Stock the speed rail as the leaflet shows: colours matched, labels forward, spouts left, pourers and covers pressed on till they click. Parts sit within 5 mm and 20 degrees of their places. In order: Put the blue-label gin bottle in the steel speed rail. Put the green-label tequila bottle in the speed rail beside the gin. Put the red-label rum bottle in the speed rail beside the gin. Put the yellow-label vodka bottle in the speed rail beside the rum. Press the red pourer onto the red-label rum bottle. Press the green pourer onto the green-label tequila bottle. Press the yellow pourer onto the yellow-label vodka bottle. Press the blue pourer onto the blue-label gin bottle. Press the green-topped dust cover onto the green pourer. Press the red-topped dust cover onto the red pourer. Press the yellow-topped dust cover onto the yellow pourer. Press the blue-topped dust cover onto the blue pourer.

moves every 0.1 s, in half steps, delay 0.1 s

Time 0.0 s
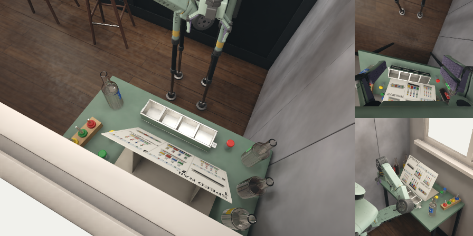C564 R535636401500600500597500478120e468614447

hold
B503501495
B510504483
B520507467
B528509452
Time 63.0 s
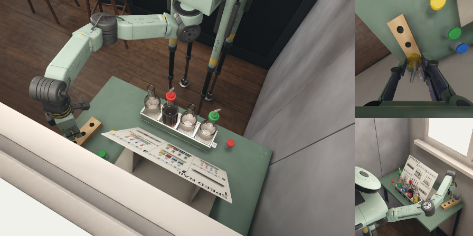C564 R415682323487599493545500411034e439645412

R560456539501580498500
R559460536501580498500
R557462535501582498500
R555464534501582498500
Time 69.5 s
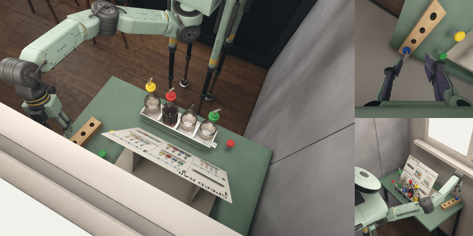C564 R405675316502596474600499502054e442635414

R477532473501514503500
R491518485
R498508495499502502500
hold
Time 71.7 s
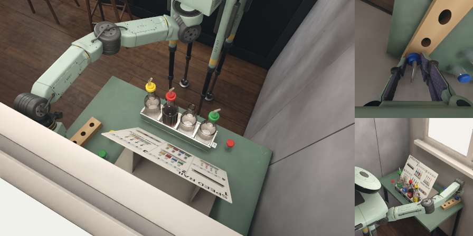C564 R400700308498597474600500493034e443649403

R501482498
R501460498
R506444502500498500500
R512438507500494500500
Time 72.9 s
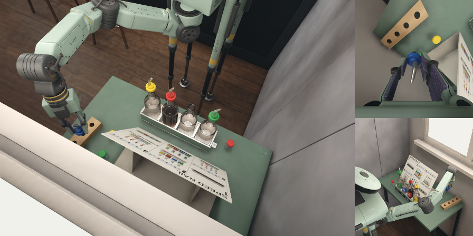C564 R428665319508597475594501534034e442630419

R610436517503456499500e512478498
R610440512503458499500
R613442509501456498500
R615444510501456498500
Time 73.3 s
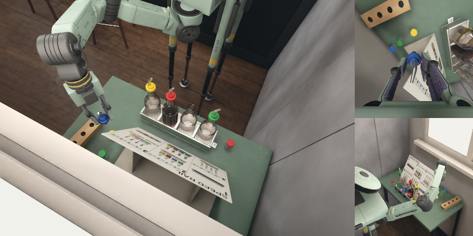C564 R455649323516597480575501566034e446622419

R613448509501456498500
R615448510501456498500
R618450514501454498500
R620454519501452498500e527498453
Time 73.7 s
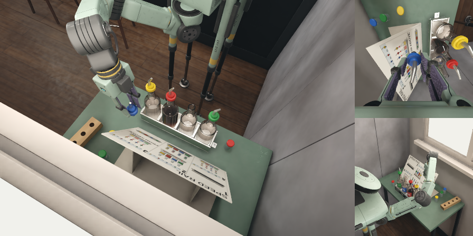C564 R476639325521597486553500585034e450618415

R617468522500454500500e521514446
R616484524500454500500e521510450
R615504525501454498500
R604524527501460498500
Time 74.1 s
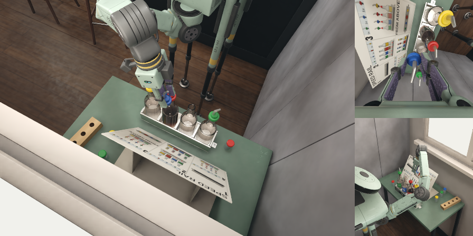C564 R503632330525597494520501598034e456619405

R576540520501470498500
R549546512501482498500
R525536507501490498500
R508520501
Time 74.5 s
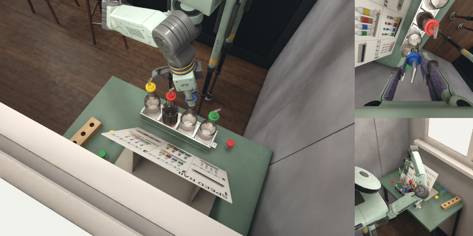C564 R521640335525597501496500600034e457622399

R500508500
hold
hold
R500514500
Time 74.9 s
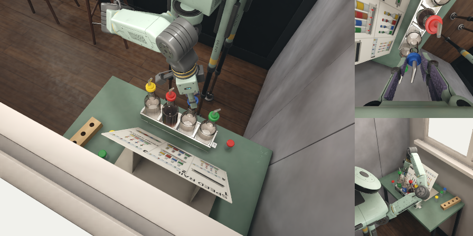C564 R522642335526597501495500600034e456623399

R502528501
R500540500
R500540500
R500532500
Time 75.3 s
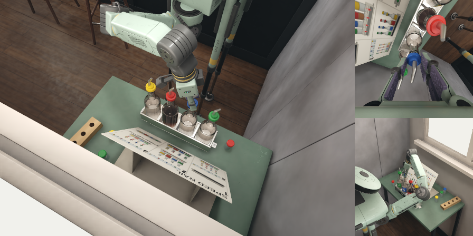C564 R522649335526597501495500600034e454626399

R500522500
R500518500
R500524500
hold
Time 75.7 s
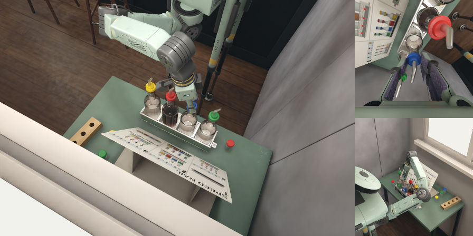C564 R522651335526596500495501600034e453627400

hold
R499512497
R499504497502500501513e501508494
R500502500e500506496
hold
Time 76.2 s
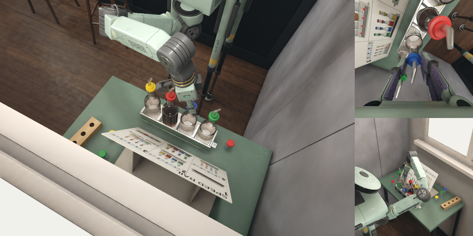C564 R522652335526597501495500600036e453628399

hold
R498494499500500500507
R496478498
R492456499
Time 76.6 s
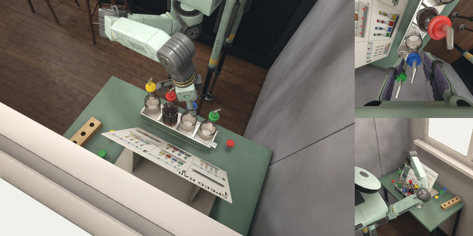C564 R522651335526597501495500600050e453628399

R480430500500502500500
R470416500500506500500
R454424500499514497500
R438446497500522496500
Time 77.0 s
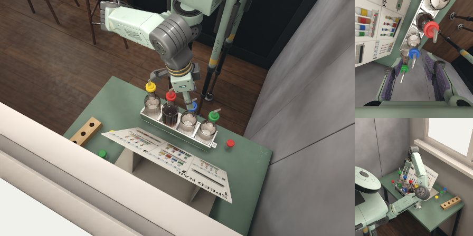C564 R517637335526596501497500600054e456621400

R413470489500530496500
R397494482500536496500e473510532
R386514477500540496500
R383530474499540497500
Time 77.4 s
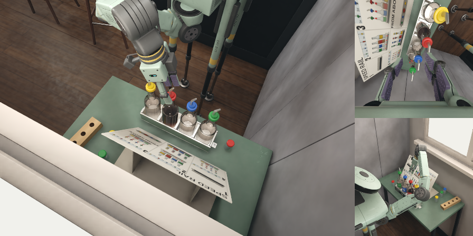C564 R497630332530595493522500597054e451621409

R384542476497538497500
R385550479498538495500
R390558481496536494500
R398564480495536496500
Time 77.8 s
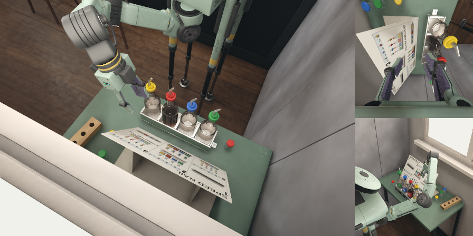C564 R474638328530594485547499588054e446626415

R399572476495536496500
R404576470495536496500
R413582465495532496500
R424586459494530498500e483550499
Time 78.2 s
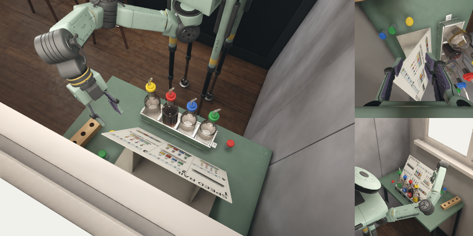C564 R452654322528592474569499573054e440634421

R436592455496526500500e486552492
R450596455496522498500
R471588461498514499500
R490570472497508501500
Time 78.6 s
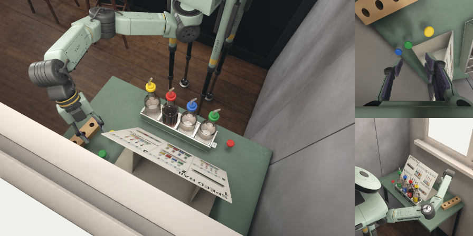C564 R436676312525591466582499557054e436647418

R501544483
R503520493
R503506497
hold
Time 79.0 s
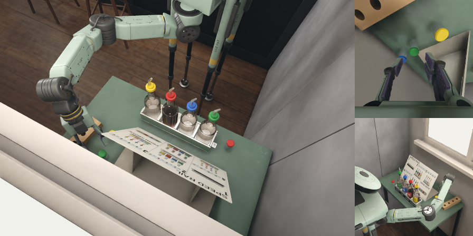C564 R436684309523591465584500555054e436650417

R500500500
hold
hold
R504518495
R507538490
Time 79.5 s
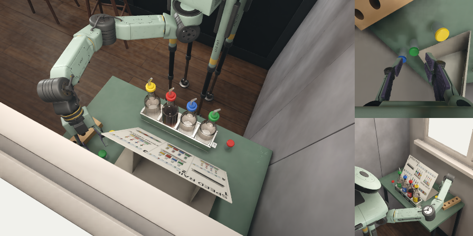C564 R436686309523591464584500555054e436651417

R508552486
R508552486
R509544489
R506530492500500500460
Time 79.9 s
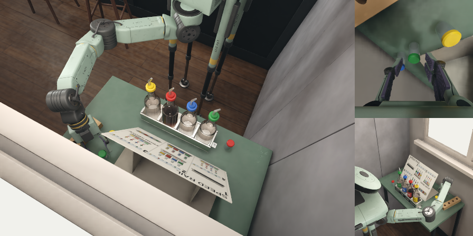C564 R438696306523591465584500555054e436655416

R504516495500500500460
R501506498500500500460
R500502500500500500460
R500500500500500500461
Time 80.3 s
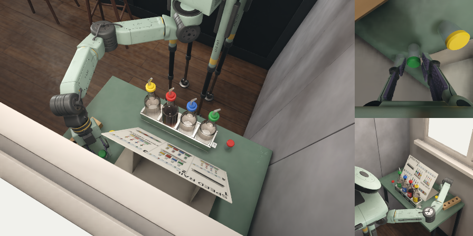C564 R439699305523591465584500555031e436657415

R500500500
hold
hold
hold
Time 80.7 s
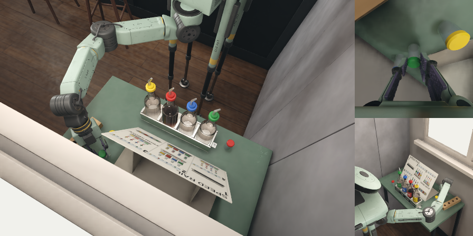C564 R439699305523591465584500555030e436657415

R500476500
R500450504500498500500
R504420521500490500500
R511402541500480500500
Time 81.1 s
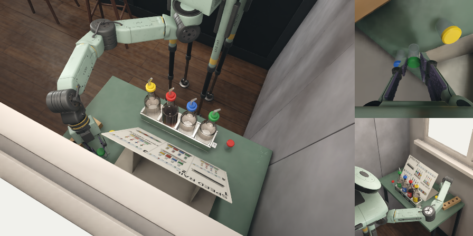C564 R439692306524591465583500556030e436655415

R519396556500470500500
R529392565500464500500
R539392562503466499500
R550390556503468499500e511456505
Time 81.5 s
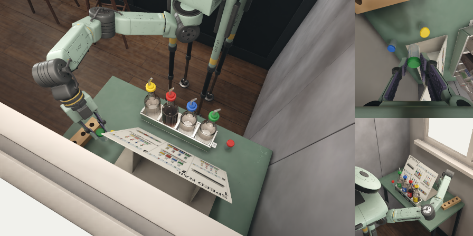C564 R444668319531591470568501573030e436645420

R564396543503472499500
R577402529501476498500
R591408517501482498500
R603414509501484498500
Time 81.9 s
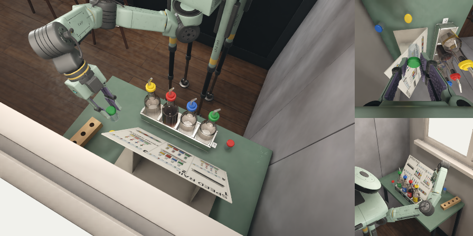C564 R458646327536591477553500585030e439635421

R610424502500486500500
R613434496500488500500
R613442494501488498500
R619446492501486498500
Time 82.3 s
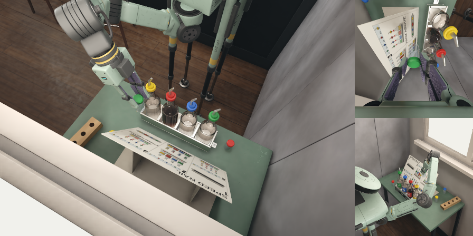C564 R486628327538591482543500590030e449622413

R621454491500486500500e545472452
R623462492500484500500
R622470494499480497500
R625476497499478497500e551486446
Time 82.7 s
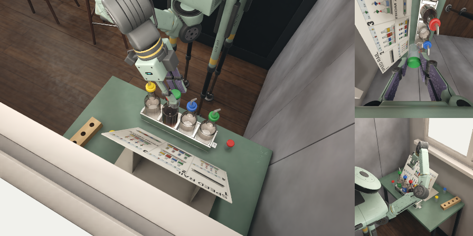C564 R510620326539591486533500594030e457617404

R623488498500478500500e552506435
R616502498500478500500e548510438
R590520499499482497500e531512459
R560530502499486497500
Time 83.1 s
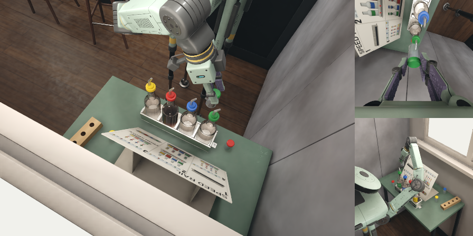C564 R538620325541591494516500599030e470616390

R530526502
R509516499500498500500
hold
R498502499
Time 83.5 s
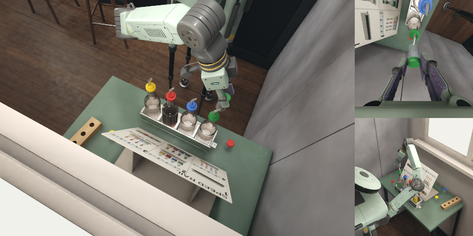C564 R542623326542591495512500599030e470618388

R498502499
hold
R500500500
hold
R500502500
R500512500
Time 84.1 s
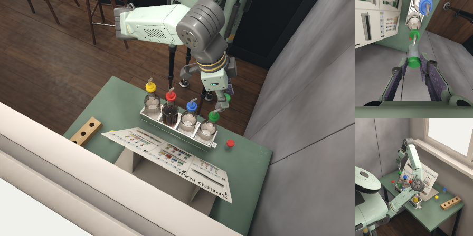C564 R542624326542591495512500599030e470618388

R499524502
R498536504
R497542503
R495544502
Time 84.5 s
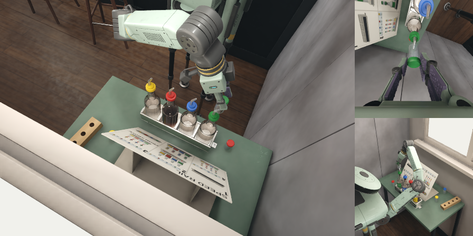C564 R541629326542591495512500599030e467621389

R495544502
R496536500
R498524499
R500516500
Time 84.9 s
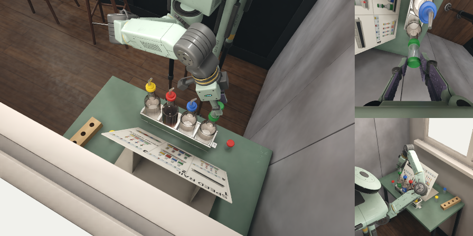C564 R540638326542591495512500599030e462626390

R500516500
R500518500
R500524500
hold
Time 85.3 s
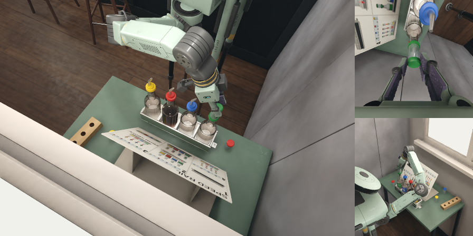C564 R540640327542590494512501599030e462626390

R501524498
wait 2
R501514498
R501504498502500501512
R501502498
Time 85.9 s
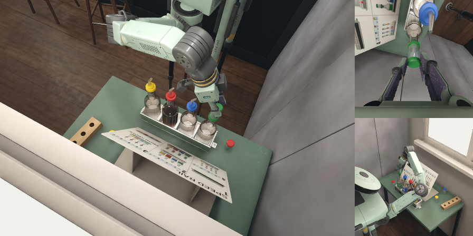C564 R540640327542590494512501599030e462626390

hold
hold
R499496502500500500512
R495480502e503496497
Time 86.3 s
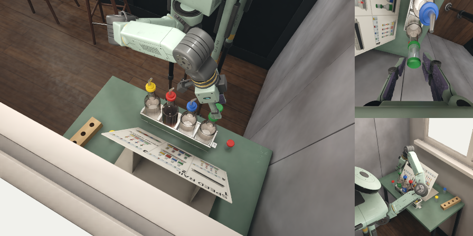C564 R540640326542591495512500599042e462626390

R493462501499498502500
R511462500501496507500
R539472499503494514500
R575490497503490523500
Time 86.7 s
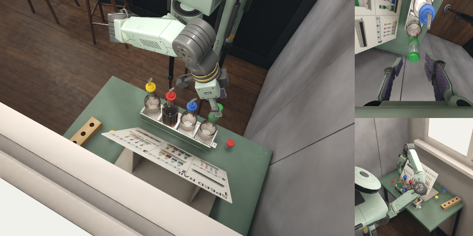C564 R542633327539592496510500599054e469621388

R597504496501488533500e609468444
R600522495501490539500e619484440
R591544491502496542500e619488451
R568572488502502546500
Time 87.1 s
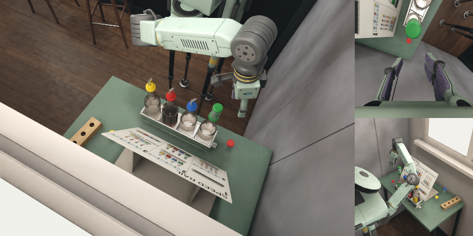C564 R559634326519598500503500600054e487616378

R553596488500504550500
R544612488498496549500
R538616488498484549500
R529622488498474551500
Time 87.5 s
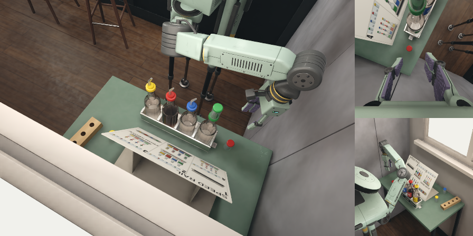C564 R572654323482598501503500600054e510617371

R519622486496468550500
R504604486495472541500
R494578489494480528500
R492546492496488514500
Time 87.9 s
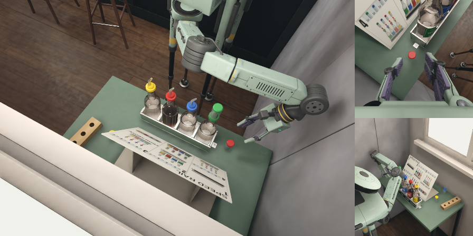C564 R576679320449586492483499598054e526626365

R495522496
R496508498
hold
R500502500500500500500
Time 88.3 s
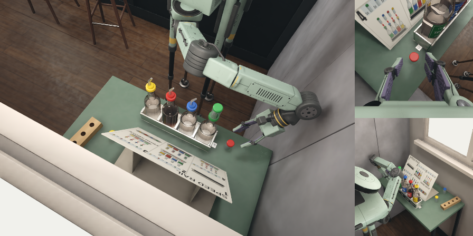C564 R575686319444582487478500597054e527628364

hold
hold
hold
R492516499
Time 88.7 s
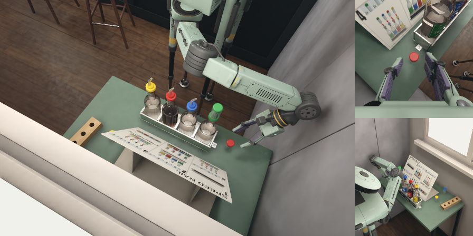C564 R575686319444582487478500597054e527629364

R485534496
R478548495
R478552495
R482542497
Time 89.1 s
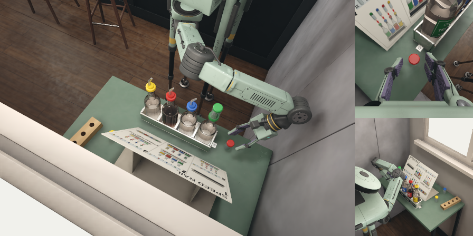C564 R571694319444582488478499597054e524631363

R486528496500500500460
R492516499500500500460
R496506498500500500460
R500502500500500500460
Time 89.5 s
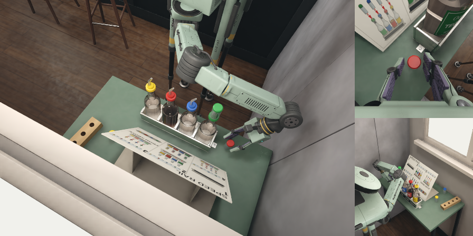C564 R569699318444582487478500597042e522634362

R500500500500500500462
hold
hold
R500478500
